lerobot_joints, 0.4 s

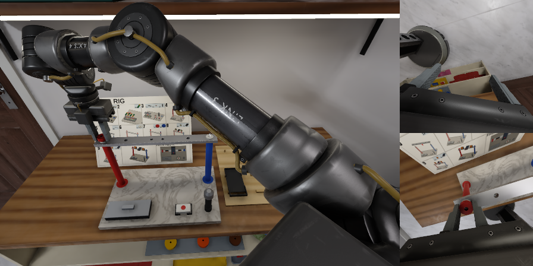R joints 116 -8 -133 49 -71 50 6, 652 -85 259, 0 0 -100, -65 -76 0, 27. L joints 144 64 -131 136 -82 22 92, 355 411 235, 0 0 -100, 89 46 0, 110. Torso joints 671. Base. Head -38 38. Camera 118 -53 620, 61 -49 -62, -62 -78 0
{"right_j1.pos": 116.4, "right_j2.pos": -7.8, "right_j3.pos": -133.4, "right_j4.pos": 49.1, "right_j5.pos": -70.7, "right_j6.pos": 49.7, "right_j7.pos": 6.0, "right_grip.pos": 25, "left_j1.pos": 144.0, "left_j2.pos": 64.2, "left_j3.pos": -130.6, "left_j4.pos": 136.0, "left_j5.pos": -81.7, "left_j6.pos": 21.7, "left_j7.pos": 92.5, "left_grip.pos": 100, "t1.pos": 671.5, "forward.pos": 0.0, "left.pos": 0.0, "turn_left.pos": 0.0, "pan.pos": -38.4, "tilt.pos": 38.3}

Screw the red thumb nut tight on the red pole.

{"right_j1.pos": 116.3, "right_j2.pos": -8.1, "right_j3.pos": -133.7, "right_j4.pos": 48.5, "right_j5.pos": -71.0, "right_j6.pos": 50.1, "right_j7.pos": 6.3, "right_grip.pos": 38, "left_j1.pos": 144.1, "left_j2.pos": 64.2, "left_j3.pos": -130.6, "left_j4.pos": 136.0, "left_j5.pos": -81.7, "left_j6.pos": 21.7, "left_j7.pos": 92.4, "left_grip.pos": 100, "t1.pos": 671.5, "forward.pos": 0.0, "left.pos": 0.0, "turn_left.pos": 0.0, "pan.pos": -38.4, "tilt.pos": 38.3}
